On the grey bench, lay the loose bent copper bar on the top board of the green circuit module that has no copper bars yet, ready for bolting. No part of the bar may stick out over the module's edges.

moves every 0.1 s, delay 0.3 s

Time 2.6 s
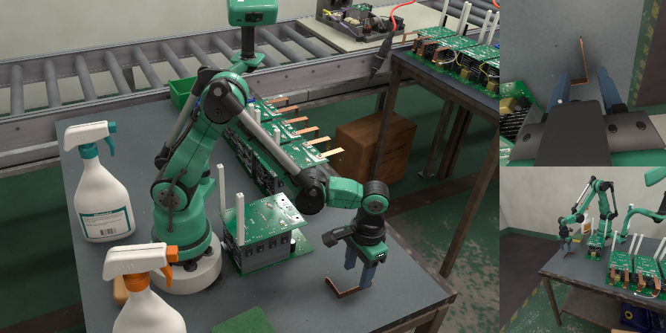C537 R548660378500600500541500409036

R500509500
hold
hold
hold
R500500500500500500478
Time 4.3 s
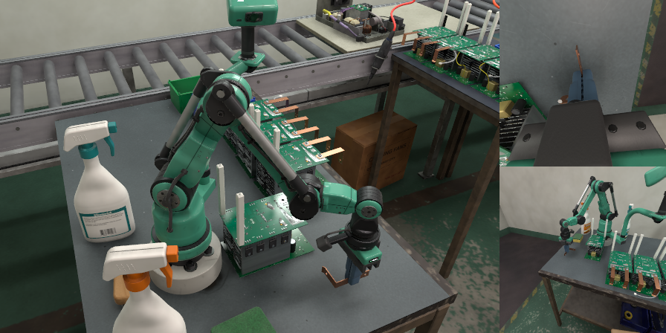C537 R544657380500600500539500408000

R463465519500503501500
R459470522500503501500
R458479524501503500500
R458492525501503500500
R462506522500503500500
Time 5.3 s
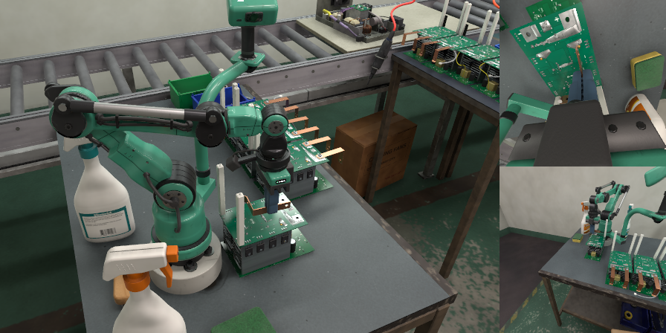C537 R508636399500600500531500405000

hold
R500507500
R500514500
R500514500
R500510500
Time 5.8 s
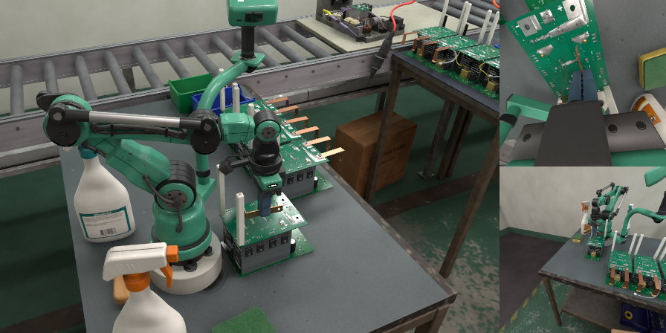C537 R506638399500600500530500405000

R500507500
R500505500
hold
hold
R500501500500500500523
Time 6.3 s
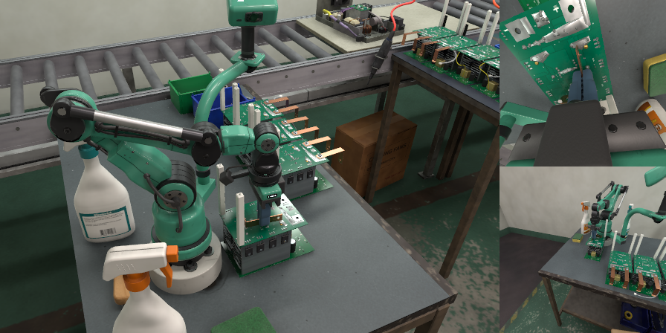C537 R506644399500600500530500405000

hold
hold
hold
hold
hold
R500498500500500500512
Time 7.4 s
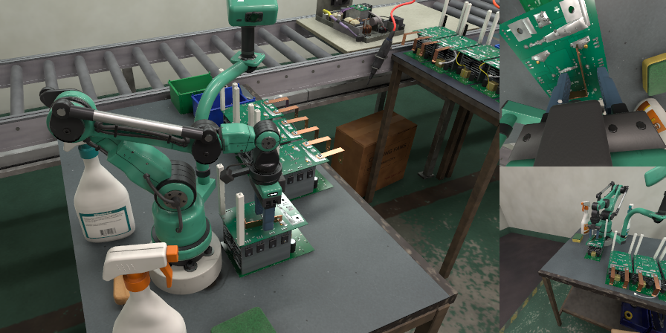C537 R506640399500600500530500405052

R500464500500500500506
R500475500
R500484500
R500492500
hold
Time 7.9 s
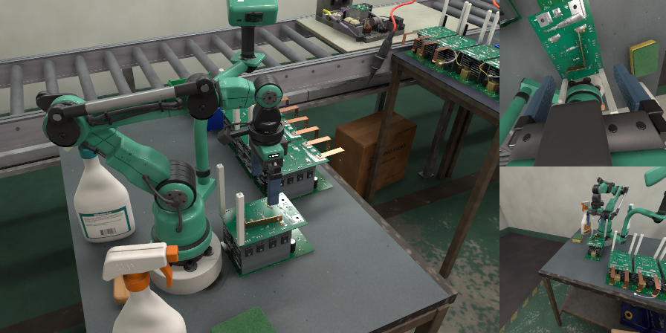C537 R506621399500600500530500405076

hold
hold
hold
hold
hold
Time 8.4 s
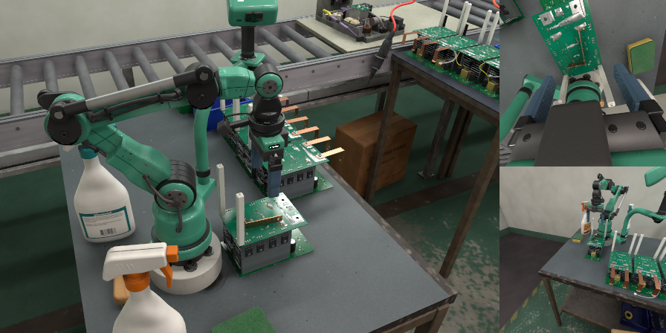C537 R506619399500600500530500405076

hold
hold
hold
hold
hold
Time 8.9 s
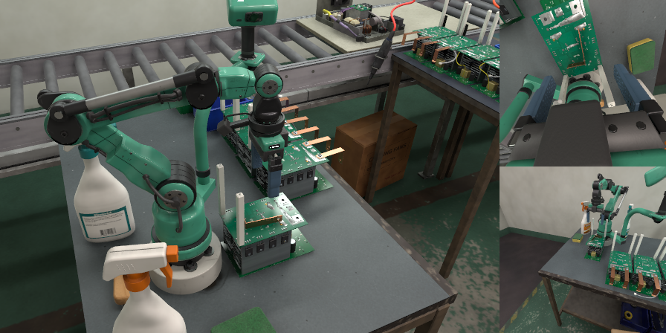C537 R506619399500600500530500405076

done
